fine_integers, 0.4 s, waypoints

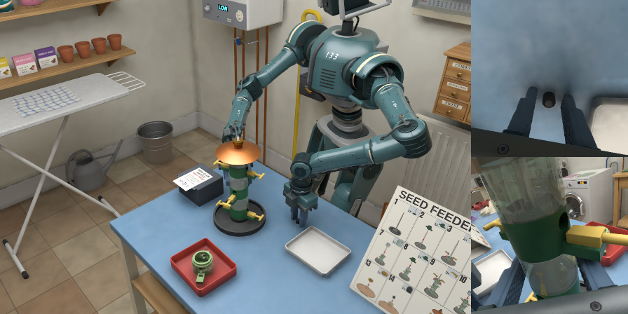R 548 269 1046, 26 95 -17, 97 -26 0, 57. L 381 357 903, -1 0 -100, -18 98 0, 30. Base. Camera 911 1218 1788, -29 -79 -54, -93 36 -2
54788,26923,104640,-15465,-11820,-12943,5655,38054,35676,90333,2872,-31175,31,3033,0,0,0

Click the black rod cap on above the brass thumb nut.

54778,26927,104693,-15389,-11804,-12919,4875,38108,35607,90387,2896,-31294,-67,33,22,-30,-7
